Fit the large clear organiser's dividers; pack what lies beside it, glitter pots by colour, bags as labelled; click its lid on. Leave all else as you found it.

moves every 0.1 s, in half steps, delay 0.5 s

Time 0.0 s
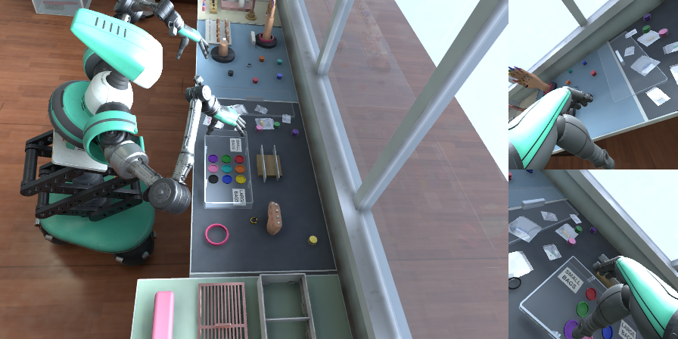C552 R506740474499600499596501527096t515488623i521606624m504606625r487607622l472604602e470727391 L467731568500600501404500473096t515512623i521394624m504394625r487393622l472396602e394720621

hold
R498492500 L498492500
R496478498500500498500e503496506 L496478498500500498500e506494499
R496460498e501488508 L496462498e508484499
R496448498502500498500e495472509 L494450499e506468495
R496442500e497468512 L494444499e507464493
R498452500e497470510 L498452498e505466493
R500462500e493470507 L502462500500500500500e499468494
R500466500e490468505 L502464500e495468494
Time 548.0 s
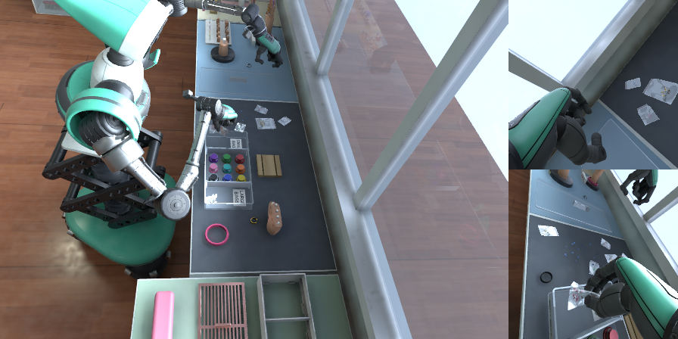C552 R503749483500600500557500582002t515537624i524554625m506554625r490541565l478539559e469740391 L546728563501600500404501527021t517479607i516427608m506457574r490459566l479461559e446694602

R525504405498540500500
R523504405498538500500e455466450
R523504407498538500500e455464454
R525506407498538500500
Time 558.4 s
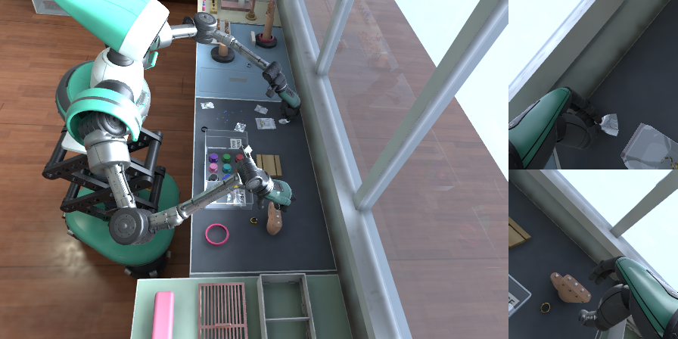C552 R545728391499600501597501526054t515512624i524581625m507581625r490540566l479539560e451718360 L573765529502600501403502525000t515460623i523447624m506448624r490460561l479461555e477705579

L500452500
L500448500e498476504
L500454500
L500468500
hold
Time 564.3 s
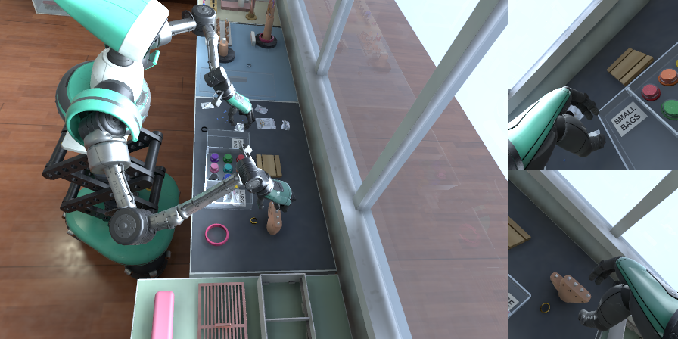C552 R545728391499600501597501526054t515512624i524581625m507581625r490540566l479539560e452718360 L522749501501600501401501514033t515477625i524429625m506429626r490460566l479461560e472697586

hold
L498500500
hold
L500508502500498500500
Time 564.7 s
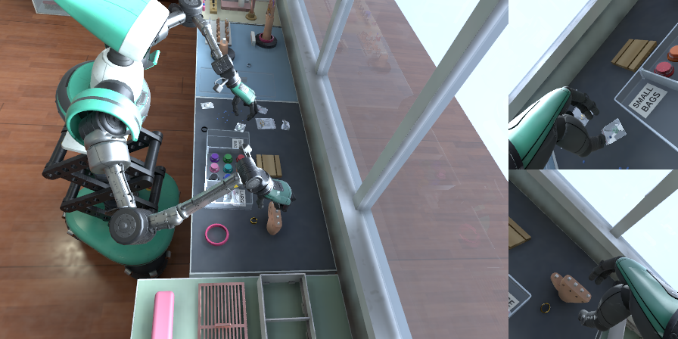C552 R545728391499600501597501526054t515512624i524581625m507581625r490540566l479539560e452718360 L524752511501600500404501528033t515477625i524429625m506429626r490460566l479461560e462698594

L501526506500494500500
L499538508500492500500
L499542506500494500500
L500538502
L500534500
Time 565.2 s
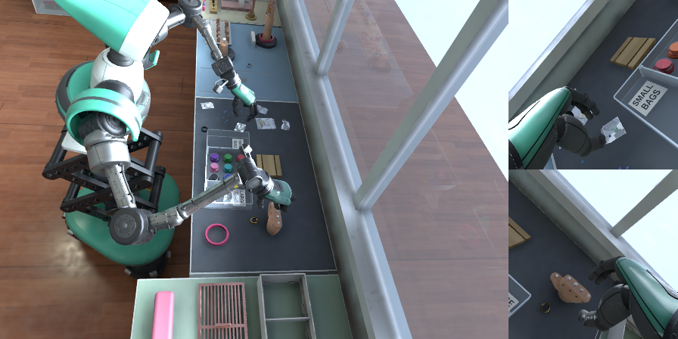C552 R545728391499600501597501526054t515512624i524581625m507581625r490540566l479539560e452718360 L524753511501600500404501528033t515477625i524429625m506429626r490460566l479461560e462698594

L500526500
hold
L498502500
hold
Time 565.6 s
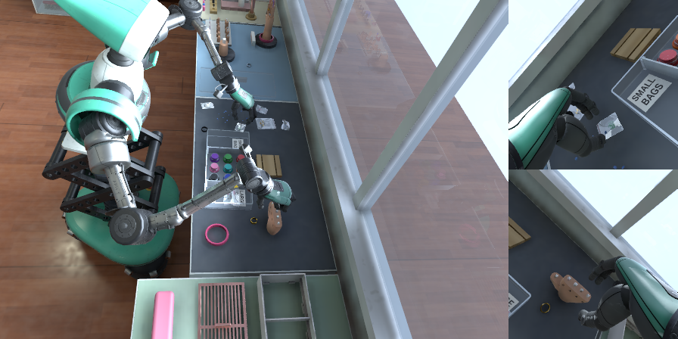C552 R545728391499600501597501526054t515512624i524581625m507581625r490540566l479539560e452718360 L524760512501600500403501524033t515477625i524429625m506429626r490460566l479461560e461701594

hold
L500500500t500499500m500501500
L500500502t500494500i500505500m500506500
hold
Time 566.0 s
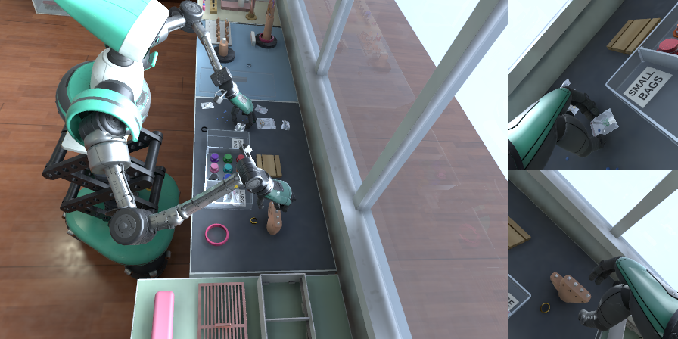C552 R545728391499600501597501526054t515512624i524581625m507581625r490540566l479539560e452718360 L524766512501600500403501524033t515478624i524429625m506429626r490460566l479461560e462703594

Li500505500m500506500
Lt500495500i500505500m500506500
Lt500495500i500505500m500506500
Li500505500m500506500
Lt500495500i500505500m500506500
Lt500494500i500505500
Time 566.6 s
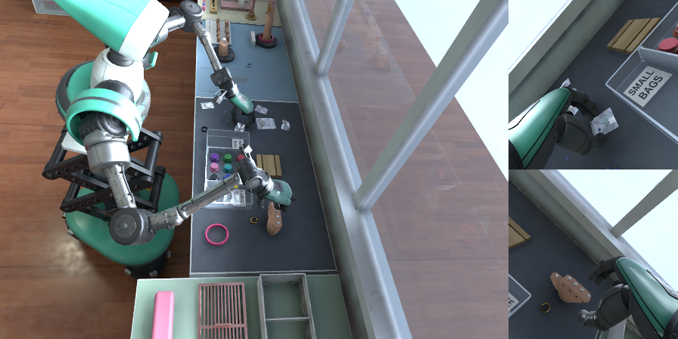C552 R545728391499600501597501526054t515512624i524581625m507581625r490540566l479539560e452718360 L524766513501600500403501524026t515474625i524432625m506433626r490460566l479461560e462703594

Li500505500
Lt500496499i500502500m500502499
Lt500493498i499503499m500505498r500500498l500500498
Lt500493498i499503499r500500497
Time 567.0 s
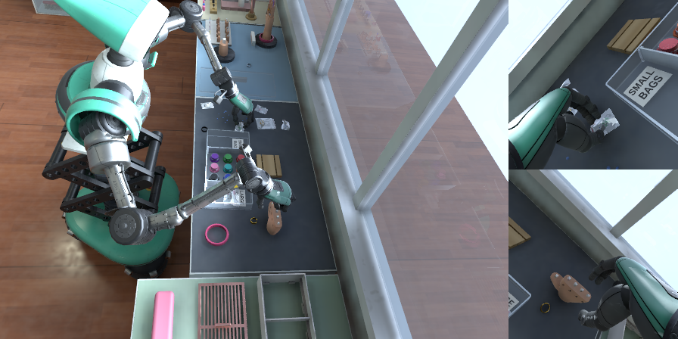C552 R545728391499600501597501526054t515512624i524581625m507581625r490540566l479539560e452718360 L524766513501600500403501524015t515469625i524438625m506440626r490460566l479461560e462703594

Ll501500497
Lr500500497
Lr500500497l501499497
Lt500498499
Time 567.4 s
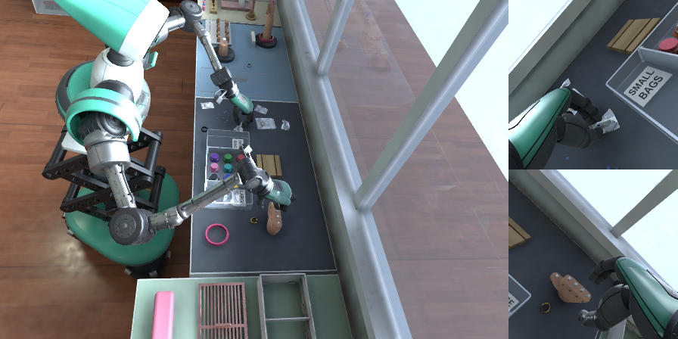C552 R545728391499600501597501526054t515512624i524581625m507581625r490540566l479539560e452718360 L524766513501600500403501524006t515465625i524443626m506445626r490460566l479461560e462703594

Lt500499500m500502500r500499498l500499498
L500490500i501500500r500499500
L500480500t500499500r500499501l500500501
L500464500r500500502
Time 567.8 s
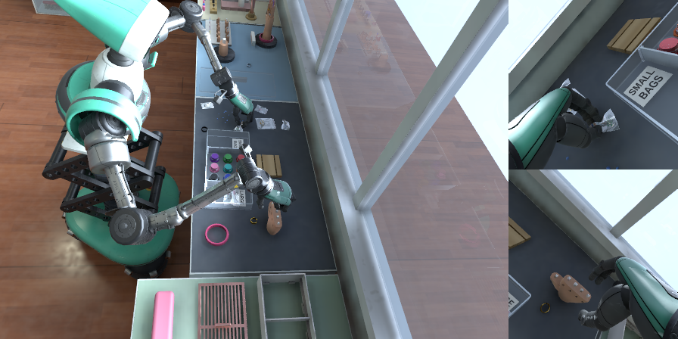C552 R545728391499600501597501526054t515512624i524581625m507581625r490540566l479539560e452718360 L524766513501600500403501524000t515461624i523445625m507447625r490460563l479461557e462703594

L498452502t500499500r500500502l500501502e498478502
L500450500r500500502e498476502
L500456500r500500502l500500501
L500472500t500499500l501500501
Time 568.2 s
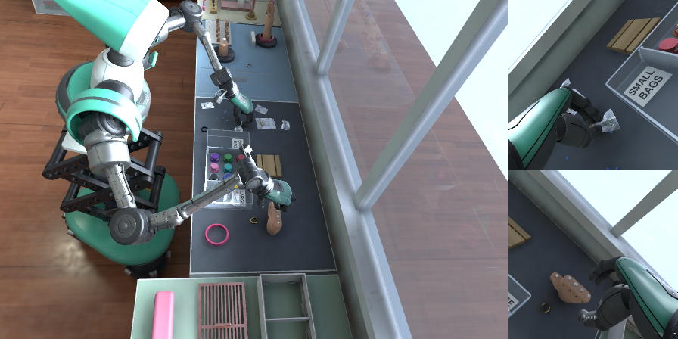C552 R545728391499600501597501526054t515512624i524581625m507581625r490540566l479539560e452718360 L524765513501600500403501524000t515462624i523445625m507448625r490459560l479460555e461703594

L498490500
Lr500500501l501500501
Ll500500501
hold
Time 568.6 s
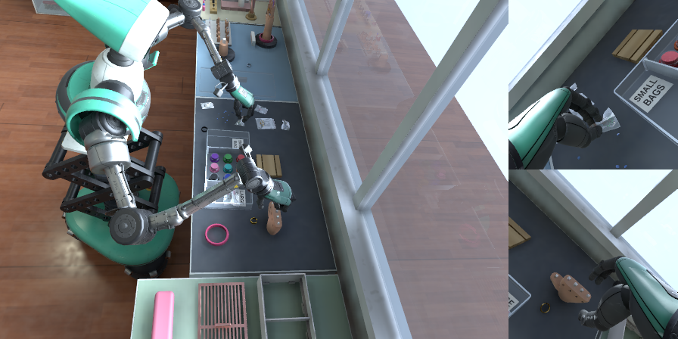C552 R545728391499600501597501526054t515512624i524581625m507581625r490540566l479539560e452718360 L524756513502600500403502524001t515462624i524445625m507448625r490459562l478461557e461699595

hold
Lr500500501
L500496498
L495488490500506500500
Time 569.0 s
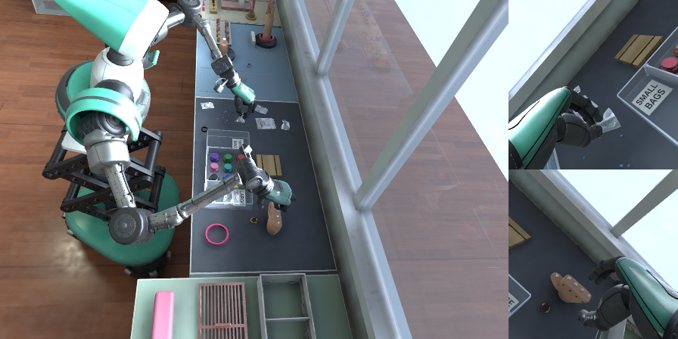C552 R545728391499600501597501526054t515512624i524581625m507581625r490540566l479539560e451718360 L524753513501600500403501524001t515462625i524445625m507448625r490459564l479461558e461698595

L486480479500514500500
L470480459500522500500
L459486444500530500500
L452492434500534500500
L453498432500534500500e530496477
L451504432500534500500
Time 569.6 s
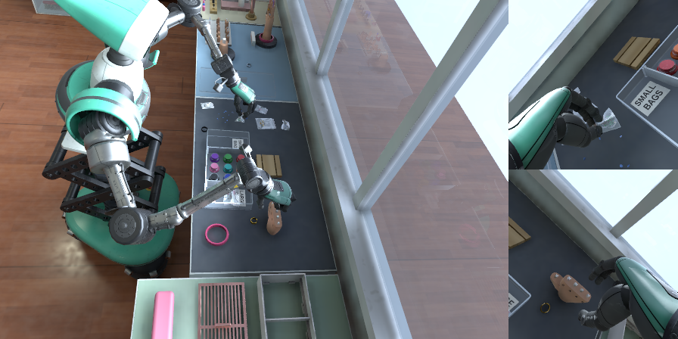C552 R545728391499600501597501526054t515512624i524581625m507581625r490540566l479539560e451718360 L523751512501600500404501527001t515462625i524445625m507448625r490459565l479461558e461698595

L454512438500532502500
L463522447500528502500
L474534462500522500500
L486546481
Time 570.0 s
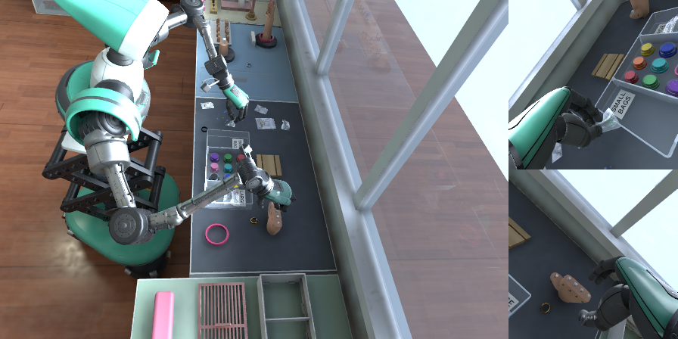C552 R545728391499600501597501526054t515512624i524581625m507581625r490540566l479539560e451718360 L514749499502600500412501547001t516462625i524445625m507448625r490459565l479461558e464698593

L495550494
L500546500
L500536502e500510498
L500520502
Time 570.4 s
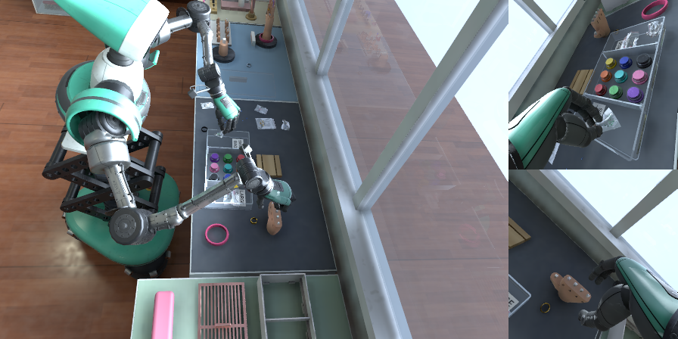C552 R545728391499600501597501526054t515512624i524581625m507581625r490540566l479539560e452718360 L506752487501600501424500565001t516462625i524445625m507448625r490459565l479461558e471698587

hold
hold
hold
hold
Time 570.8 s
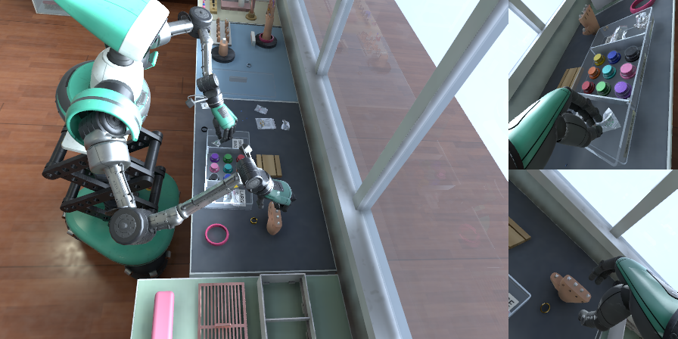C552 R545728391499600501597501526054t515512624i524581625m507581625r490540566l479539560e452718360 L505762486501600501426500567001t516462625i524445625m507448625r490459565l479461558e472704585

hold
L500498500t499499499
L500496500t499502500i500498501m500497501l500500501
Lt499507500i500493501m500490501
Lt500510500i500490500m500486500r500501501
Li500491500
Lt500505500
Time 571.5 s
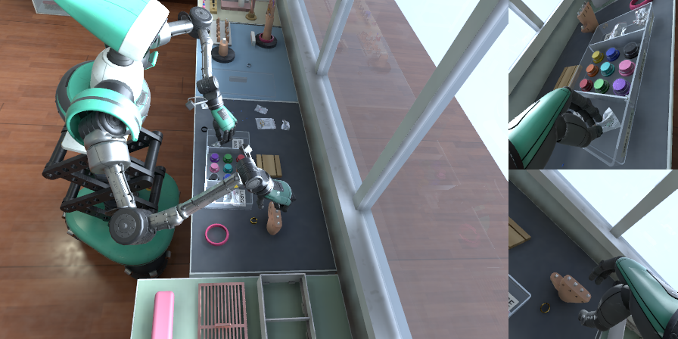C552 R545728391499600501597501526054t515512624i524581625m507581625r490540566l479539560e452718360 L505764486501600501426500567001t516462625i524445625m507448625r490459565l479461558e472704585

hold
hold
hold
L500482500t500502500i500498500m500498500
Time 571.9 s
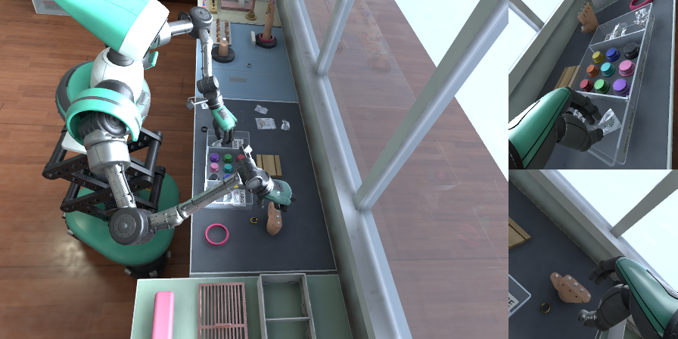C552 R545728391499600501597501526054t515512624i524581625m507581625r490540566l479539560e452718360 L505764486501600501426500567017t515469624i524438625m507438626r490460566l478461559e472704585

L504464504t500505500i500495500m500495500
L525454514500502500500
L548452524
L571460533
L586470540
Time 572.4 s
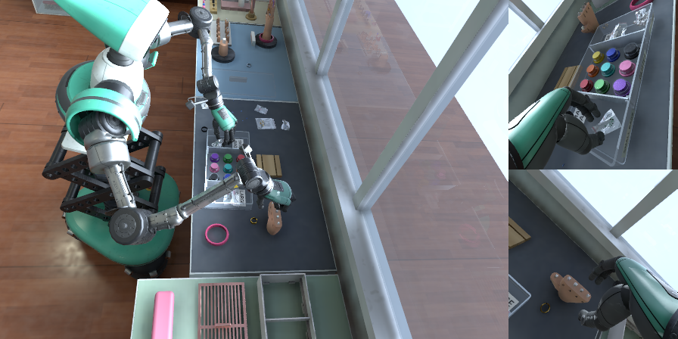C552 R545728391499600501597501526054t515512624i524581625m507581625r490540566l479539560e452718360 L505763486501600501426500567024t515473625i524434626m507434625r490460566l478461559e472704585

L590480542500502500500e498486502
L592484541e504488498
L593488543500502498500e507494493
L593492543e513498489
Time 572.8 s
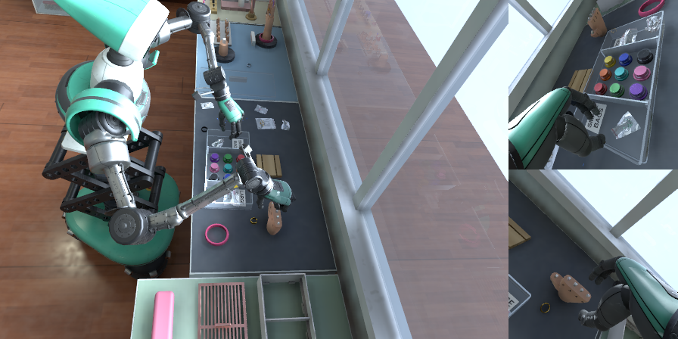C552 R545728391499600501597501526054t515512624i524581625m507581625r490540566l479539560e452718360 L512754489501600501427500568033t515477625i524429626m507429625r490460566l478461559e471700587

L593494543
L591496544
L593498543500502498500
L590502542
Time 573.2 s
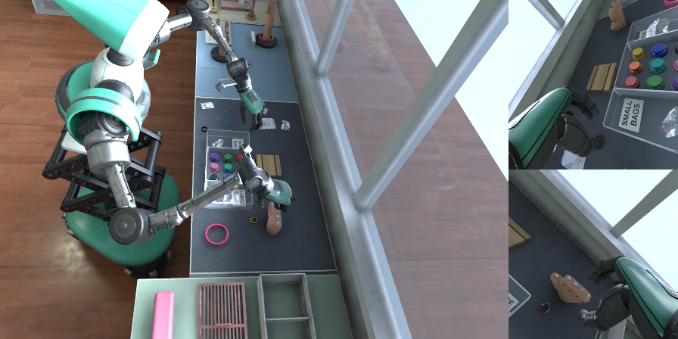C552 R545728391499600501597501526054t515512624i524581625m507581625r490540566l479539560e452718360 L534749499501600501428500569033t515477625i524429626m507429625r490460566l478461559e471697587

L590506542
L584512540500500498500e530508461
L559520529
L534520517
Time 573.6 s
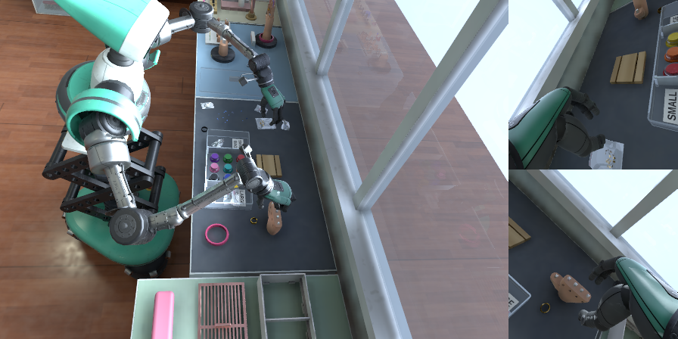C552 R545728391499600501597501526054t515512624i524581625m507581625r490540566l479539560e452718360 L554748509501600501428500570033t515477625i524429626m507429625r490460566l478461559e475698583

L513514507
hold
L500500500
hold
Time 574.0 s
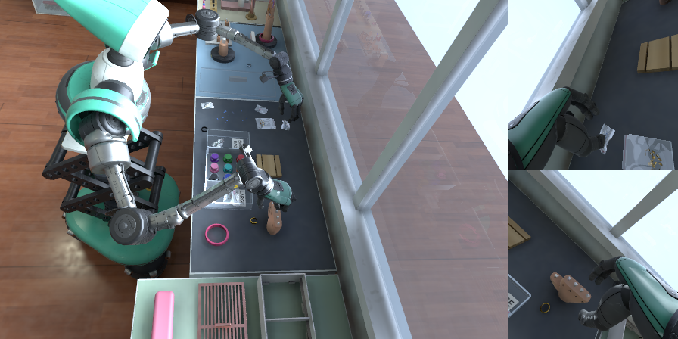C552 R545728391499600501597501526054t515512624i524581625m507581625r490540566l479539560e452718360 L570750516501600500429501570033t515477625i524429626m507429625r490460566l478461559e480699576

Lt500502500i500498500m500498500
Lt500507500i500493500m500493500
Lt500513500i500487500m500487500
Lt500513500i500487500m500487500
L500498500
hold
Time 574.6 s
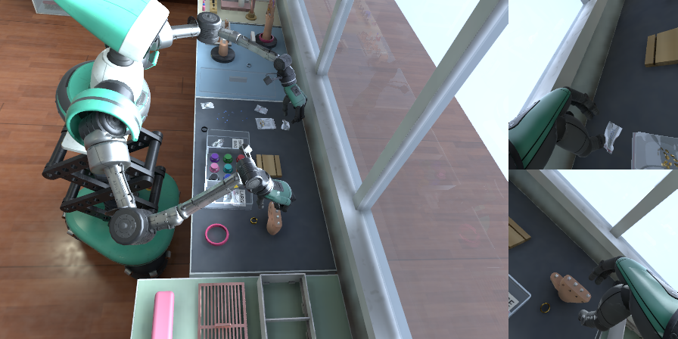C552 R545728391499600501597501526054t515512624i524581625m507581625r490540566l479539560e452718360 L573753517502600500429501570033t515477625i524429626m507429625r490460566l478461559e482701574

hold
hold
hold
hold
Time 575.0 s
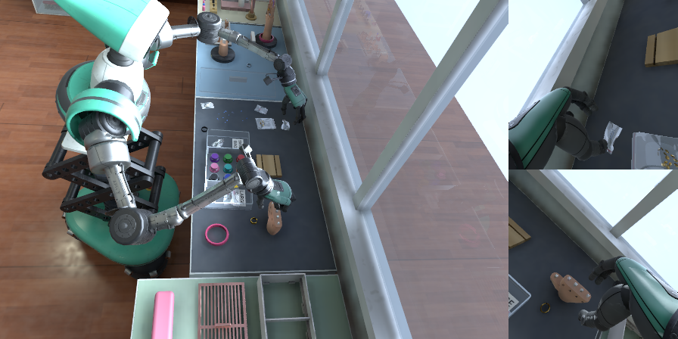C552 R545728391499600501597501526054t515512624i524581625m507581625r490540566l479539560e452718360 L573753517502600500429501570059t515490625i524416626m507416625r490460566l478461559e482701574

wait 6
L500502500500502500500
L494514505500510500500
L487528507500516500500
L487536509500516500500
L491540507500512500500
L494540505
L498536500
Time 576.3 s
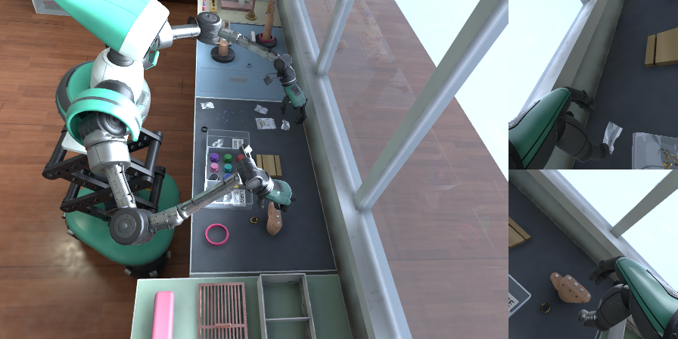C552 R545728391499600501597501526054t515512624i524581625m507581625r490540566l479539560e452718360 L573753517502600500429501570063t515492625i524414626m507414625r490460566l478461559e482701574

L500522500
hold
hold
hold
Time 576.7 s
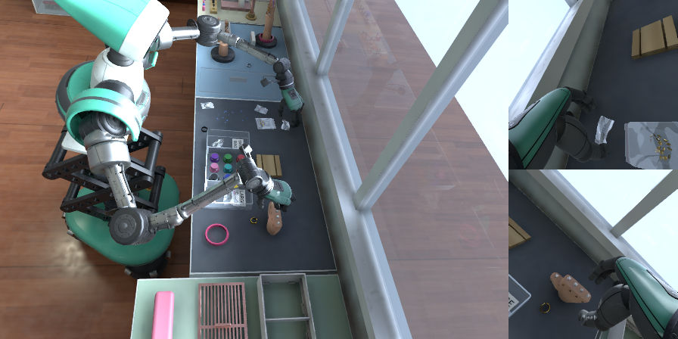C552 R545728391499600501597501526054t515512624i524581625m507581625r490540566l479539560e452718360 L571760519502600500437501578063t515492625i524414626m507414625r490460566l478461559e481705574

L500500500
L500502500
hold
hold
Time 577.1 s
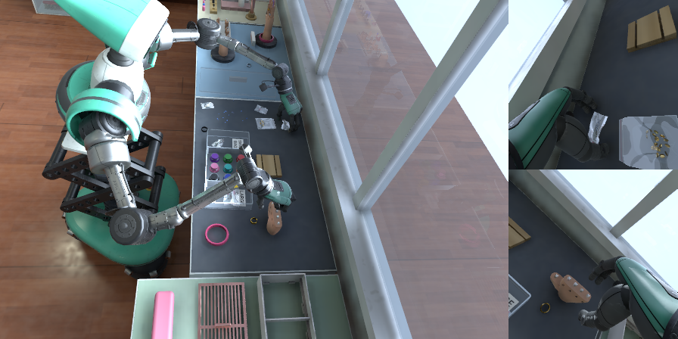C552 R545728391499600501597501526054t515512624i524581625m507581625r490540566l479539560e452718360 L571765519502600500437501578063t515492625i524414626m507414625r490460566l478461559e481708574

hold
Lt500496500i500503500m500504500
Lt500495500i500504500m500505500
hold
Lt500496500i500504500m500505500
L502500500t500496500i500505500m500505500
Lt500496500i500505500m500505500
L500500500t500496500i500506500m500505500
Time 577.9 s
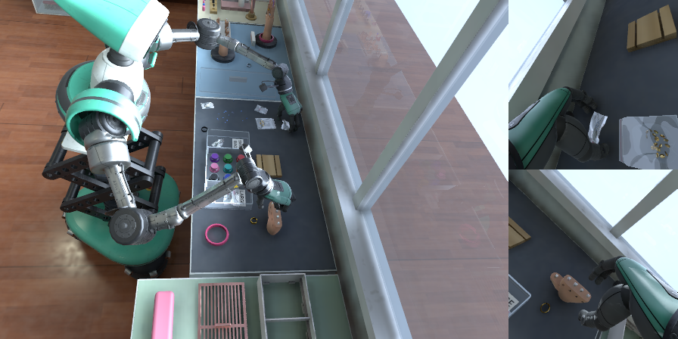C552 R545728391499600501597501526054t515512624i524581625m507581625r490540566l479539560e452718360 L571765519502600500437501578063t515492625i524414626m507415625r490460566l478461559e481708574

Lt500496500i500506500m500505500
Lt500496500i500506500m500505500
Lt500495500i500506500m500505500
Lt500495500i500507500m500505500
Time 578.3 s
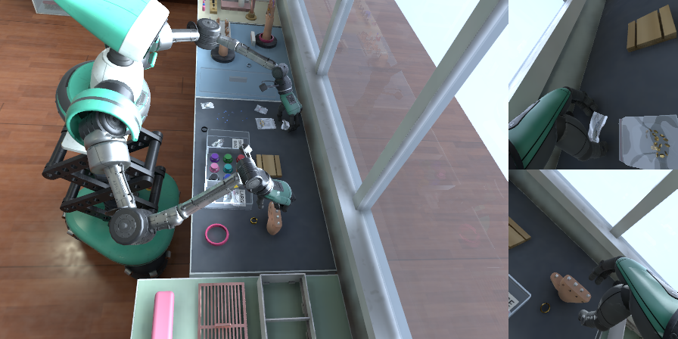C552 R545728391499600501597501526054t515512624i524581625m507581625r490540566l479539560e452718360 L571765519502600500437501578053t515488625i524420626m507421625r490460566l478461559e481708573

Lt500495500i500507500m500505500
Lt500494500i500507500m500505500
Lt500494500i500507500m500505500
Lt500494500i500507500m500505500
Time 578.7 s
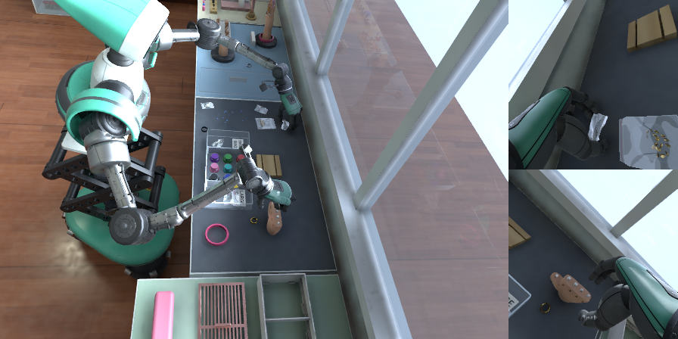C552 R545728391499600501597501526054t515512624i524581625m507581625r490540566l479539560e452718360 L571765519502600500437501578043t515485625i524427626m507427625r490460566l478461559e481708573

Lt500493500i500507500m500505500
Lt500493500m500505500
Lt500492500m500505500
Lt500492499m500505500
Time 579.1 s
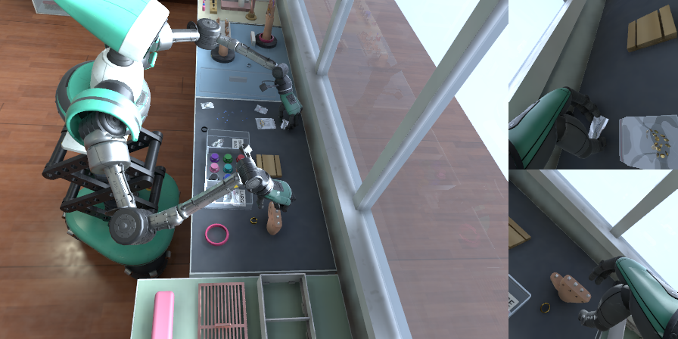C552 R545728391499600501597501526054t515512624i524581625m507581625r490540566l479539560e452718360 L571765519502600500437501578030t515480625i524436626m507434625r490460566l478461559e481708573

Lt501492500
Lt501492500
Lt500494500
Lt500495498i499504499m500503499
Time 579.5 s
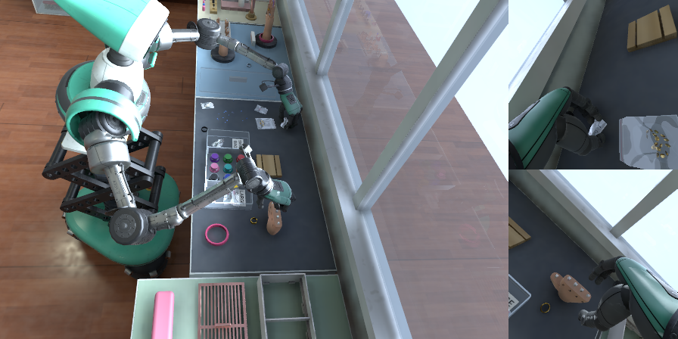C552 R545728391499600501597501526054t515512624i524581625m507581625r490540566l479539560e452718360 L571765519502600500437501578019t515475625i524443626m507439625r490460566l478461559e481708573

Lt500494498i499506499m499505499r500499498l501500498
Lt500496498r500500497
L500494500t500498500m500502500l500500497
L500484500t500499500r500499498
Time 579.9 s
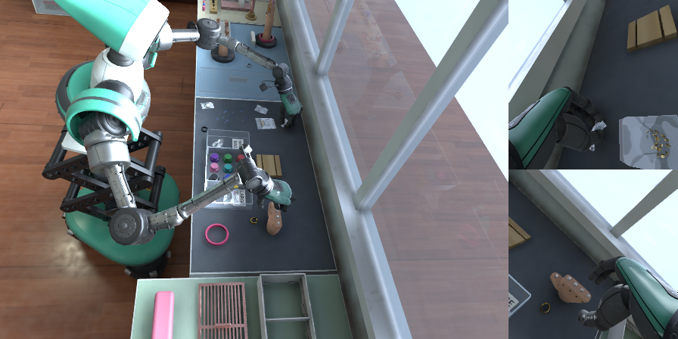C552 R545728391499600501597501526054t515512624i524581625m507581625r490540566l479539560e452718360 L571765519502600500437501578008t515467625i524444626m507444626r490460566l478461559e481708573

L500470500i500501500l500500499
L500456500r500499500e500476504
L500448500l501500501
L498452500
